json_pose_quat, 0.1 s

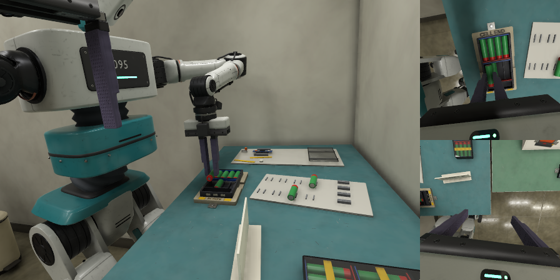R 372 -309 297, 0 0 -100, 0 -100 0, 128. L 296 151 65, 0 0 -100, 99 15 0, 17. Base. Camera 633 -452 329, -47 85 -23, 88 46 -10
{"right": {"position": [0.372, -0.309, 0.297], "rotation": [0.000, -1.000, 0.000, 0.000], "gripper": 0.128}, "left": {"position": [0.296, 0.151, 0.065], "rotation": [0.001, -0.650, -0.760, -0.002], "gripper": 0.017}, "base": [0.000, 0.000, 0.000]}

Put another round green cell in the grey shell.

{"left": {"position": [0.290, 0.151, 0.058], "rotation": [0.001, -0.648, -0.761, 0.001], "gripper": 0.011}}
